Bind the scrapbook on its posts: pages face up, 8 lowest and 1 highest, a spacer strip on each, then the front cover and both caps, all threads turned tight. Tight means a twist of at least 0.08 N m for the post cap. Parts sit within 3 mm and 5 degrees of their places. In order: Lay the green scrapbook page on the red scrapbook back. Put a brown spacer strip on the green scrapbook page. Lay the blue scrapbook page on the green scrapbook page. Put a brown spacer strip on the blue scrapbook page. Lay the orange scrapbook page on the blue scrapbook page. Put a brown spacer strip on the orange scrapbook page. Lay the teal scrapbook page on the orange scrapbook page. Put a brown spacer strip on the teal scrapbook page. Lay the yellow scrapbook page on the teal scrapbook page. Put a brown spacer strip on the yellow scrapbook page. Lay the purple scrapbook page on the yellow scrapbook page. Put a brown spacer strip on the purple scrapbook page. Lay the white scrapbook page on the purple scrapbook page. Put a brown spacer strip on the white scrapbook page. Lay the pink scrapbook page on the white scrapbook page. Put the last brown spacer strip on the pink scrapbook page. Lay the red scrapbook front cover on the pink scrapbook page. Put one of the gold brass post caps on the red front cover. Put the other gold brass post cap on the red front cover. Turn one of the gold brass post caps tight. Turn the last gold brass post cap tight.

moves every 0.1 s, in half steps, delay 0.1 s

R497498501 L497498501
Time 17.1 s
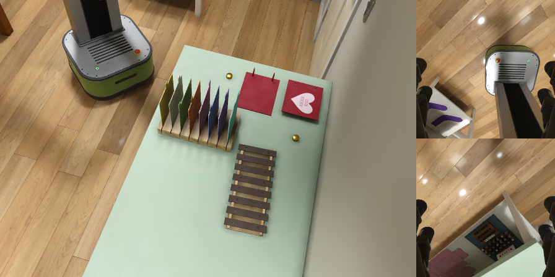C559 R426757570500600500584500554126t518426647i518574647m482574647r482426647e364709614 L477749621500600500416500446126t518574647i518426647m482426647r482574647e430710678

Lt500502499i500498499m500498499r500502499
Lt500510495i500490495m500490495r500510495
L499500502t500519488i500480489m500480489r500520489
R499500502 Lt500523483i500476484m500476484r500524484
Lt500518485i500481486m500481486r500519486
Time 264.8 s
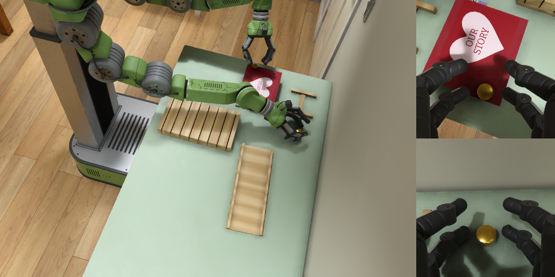C559 R602799442587542475472500404040t519472647i518528647m482528647r482472647e471763464 L562780505502583444400500495040t518528647i518472647m482473646r482528647e488750555

hold
R500500500
hold
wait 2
R498494499500496504500
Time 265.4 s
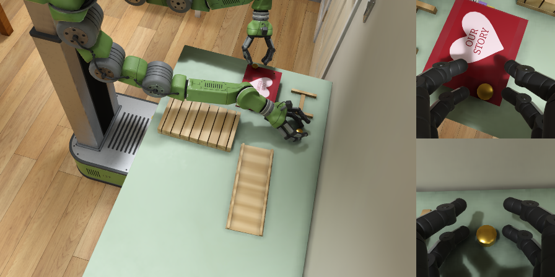C559 R603800442587542475472500404040t519472647i518528647m482528647r482472647e471763464 L562780505502583444400500495040t518528647i518472647m482473646r482528647e488750555

R498492499502494511500
R498490499505492521500
R501490498505490527500
R504490500507488528500
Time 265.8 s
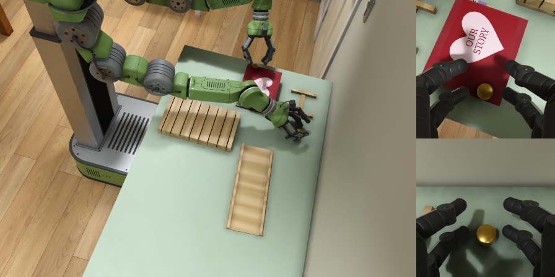C559 R603798442583552480477500403040t519472647i518528647m482528647r482472647e473759463 L562780505502583444400500495040t518528647i518472647m482473646r482528647e488750555

R504494500507488528500
R504494500506488530500
R503498499506488530500
R503498499504488529500
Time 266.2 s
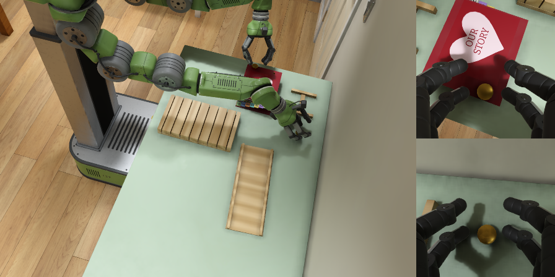C559 R604798442571570490486500401040t519472647i518528647m482528647r482472647e482748460 L562780505502583444400500495040t518528647i518472647m482473646r482528647e488750555

R502498501504490529500
R502496501502492522500
R498496499501494513500
Re515504495
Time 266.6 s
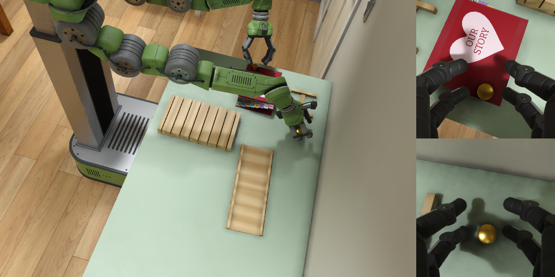C559 R605799442557582496493500400040t519472647i518528647m482528647r482472647e492735457 L562780505502583444400500495040t518528647i518472647m482473646r482528647e488750555

Re504516500 Le504498500
R496498500
hold
R497496501500500500500
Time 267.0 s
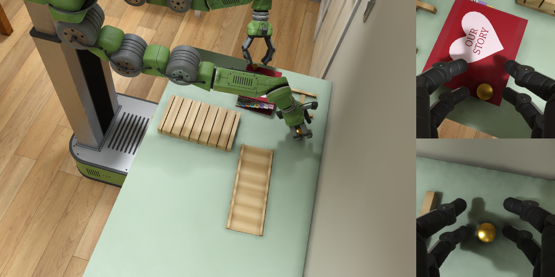C559 R604799442556583497494500400040t519472647i518528647m482528647r482472647e493736457 L562780505502583444400500495040t518528647i518472647m482473646r482528647e488750555

R496500500
R494502500
R493506502499502502500
R493504502
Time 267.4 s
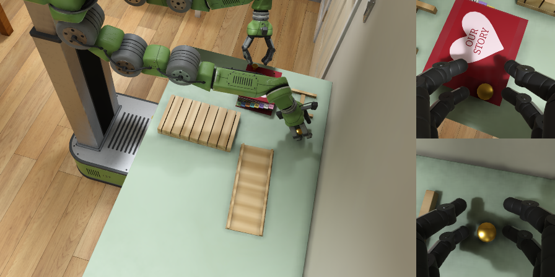C559 R604799442556583496494500400040t519472647i518528647m482528647r482472647e493736457 L562780505502583444400500495040t518528647i518472647m482473646r482528647e488750555

hold
R496500500
hold
Rt500506500i500494500m500494500r500506500
Rt500511500i500489500m500489500r500511500
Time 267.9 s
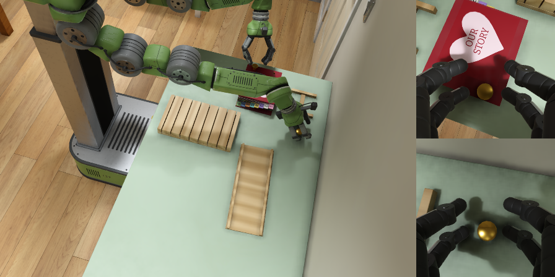C559 R604800442555583496493500400040t519472647i518528647m482528647r482472647e493736457 L562780506502583444400500495040t518528647i518472647m482473646r482528647e488750555

Rt500504499i500495499m500495499r500505499
Rt500507498i500490497m500489497r500511497
Rt500509497i500488496m500487496r500513496
hold
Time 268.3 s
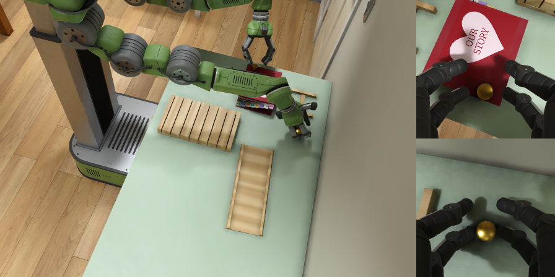C559 R604800442555583496493500400024t519480646i518519646m482520646r482480646e493736457 L562780505502583444400500495040t518528647i518472647m482473646r482528647e488750555

hold
Rt500501500
Ri500499500
hold
hold
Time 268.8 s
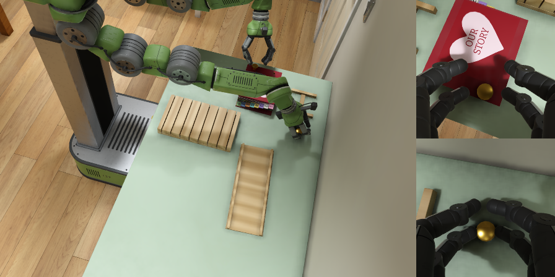C559 R604800442555583496493500400005t519488644i518509643m482518646r482482646e493736457 L562780505502583444400500495040t518528647i518472647m482473646r482528647e488750555

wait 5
R496496500
hold
hold
R496498500
hold
R496496500 L493496502501498498500t500497500i500503500m500502500r500497500
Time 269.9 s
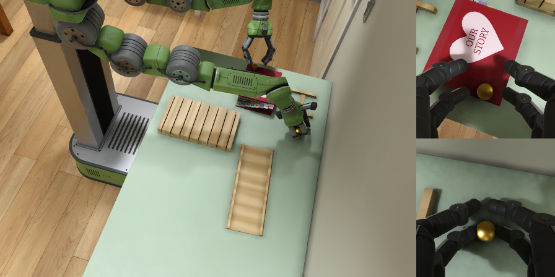C559 R604800442555583496493500400005t519488644i518509643m482518646r482482646e493736457 L562780505502583444400500495040t518528647i518472647m482473646r482528647e488750555

R496488500 L474486507501492498500t500495500i500505500m500504500r500494500
R494478504502498501500 L450472513500484500500t500495500
R486462520501490503500 L423456523500474500500t500495500i500505500m500504500r500494500
R478452541499480504500 L409448528500468500500t500495500i500505500m500504500r500495500
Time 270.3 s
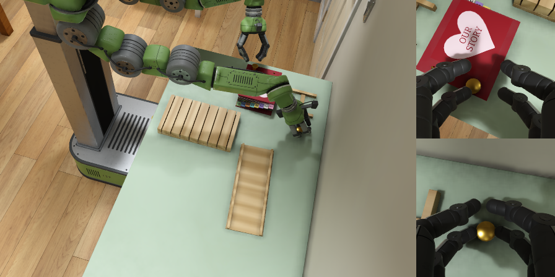C559 R604797443555583497495500400005t519488644i518509643m482518646r482482646e493735457 L555776508508583445401501486031t518523647i518476647m482476646r482523647e481751556

R466454573498462506500 L425458523499474502500t500496500i500505500m500504500
R457460599499448508500 L456476514501486503500m500504500
R455468609500442506500 L483492506501494503500t500497499i500504499m500504499r500494498
R457470610500440504500 Lt500499500i500501500m500501500r500499500
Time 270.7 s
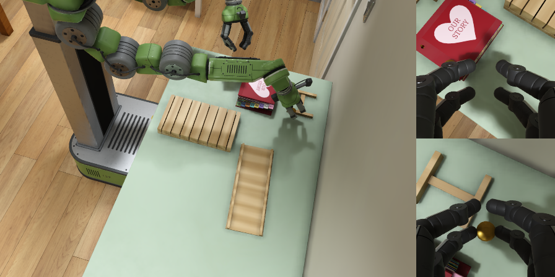C559 R596788461550586512525499403005t519488644i518509643m482518646r482482646e488735461 L542768512517583447405501470021t518518647i518481646m482481646r482518647e465753559

R455472614503438503500 Lm500501500
R453474615504438500500 Lm500500501
R452486612506440496500 L496496500
R455498605506444496500 Lr500501500
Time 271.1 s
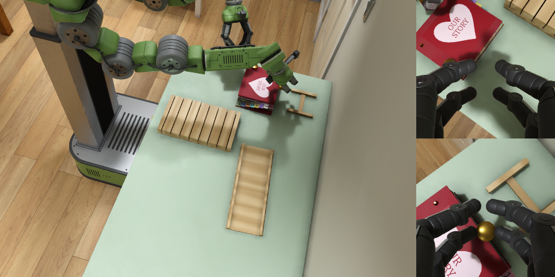C559 R586782486540585534565500424005t519488644i518509643m482518646r482482646e484735466 L542769512517583447405500470020t518518647i518482646m482482646r482517647e465753559

R467504577506458496500
R481506544505476498500
R490504520504488500500t500495503i500508504m500499501r500501501
R496500505502496501500r500502501
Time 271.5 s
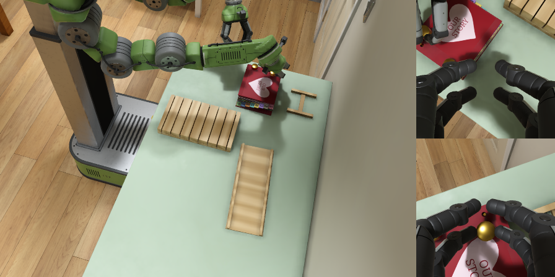C559 R580783500531583545582500443005t519488644i518509643m482518646r482482646e483736470 L542768512517583447405500470020t518518647i518482646m482482647r482518647e465753559

Rt500496502i500507503
Rm500497500
Rm500496499r500504499
hold
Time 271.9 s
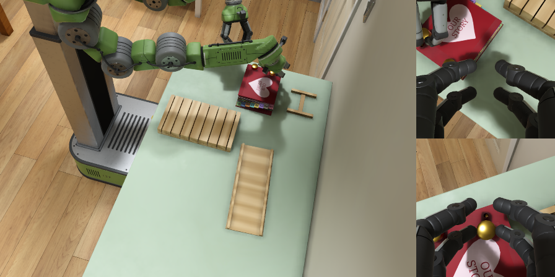C559 R580783501531583546583500444017t519483647i518516647m482519648r482481647e483736470 L542768512517583447405500470020t518518647i518482646m482482647r482518647e465753559

hold
Rm500495498r500504499
Rr500505499
R498498499m500495498r500505498
